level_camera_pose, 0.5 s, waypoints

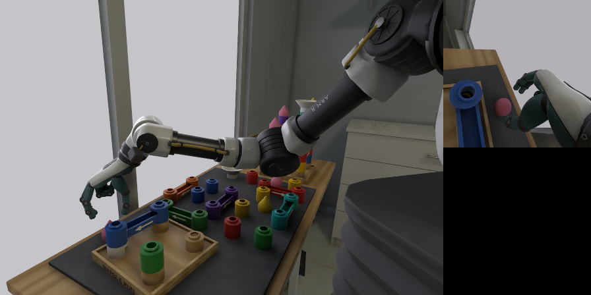R -272 329 572, 0 100 0, -98 0 -19, 57, tips 15 11 125, 24 82 125, 7 83 126, -10 40 66, -21 40 59. Base. Camera 410, 1 27 96, 100 -2 0
R432582393500600500402500481057t500500500i500500500m500500500r500500500l500500500 B500500500

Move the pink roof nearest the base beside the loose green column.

R432596393500600500402500481058i500501500m500501500
